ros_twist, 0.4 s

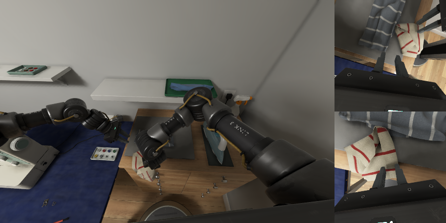R 385 43 891, 31 8 -95, 27 -96 1, 26. L 492 195 960, 0 -50 -87, -100 1 0, 28. Base. Head -5 45. Camera 131 -7 1524, 70 -6 -71, -9 -100 0

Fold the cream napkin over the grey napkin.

right_twist: {linear: {x: 0.000, y: 0.000, z: -0.032}, angular: {x: 0.00, y: 0.00, z: 0.00}}
right_gripper: {position: 0.026}
left_twist: {linear: {x: 0.000, y: 0.000, z: 0.000}, angular: {x: 0.00, y: 0.00, z: 0.00}}
left_gripper: {position: 0.028}
cmd_vel: {linear: {x: 0.000, y: 0.000}, angular: {z: 0.000}}
head: {pan: 0.00, tilt: 0.00}
